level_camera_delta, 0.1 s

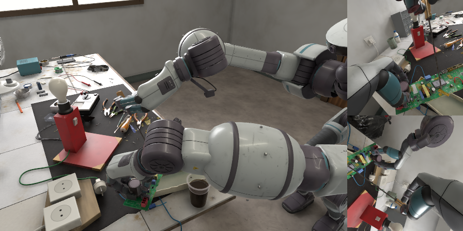R -137 317 583, -78 42 47, -48 9 -87, 6, tips 21 42 153, 29 69 154, 5 68 154. L -118 509 452, 7 97 21, 97 -2 -22, 25, tips 19 -33 153, 31 -78 154, 6 -79 154. Camera 603, -1 53 85, 100 2 0

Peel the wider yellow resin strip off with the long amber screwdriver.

R505500500500500500494t503530488i500481492m501491496 L500499500501500500485t504469490i498520493m501512496
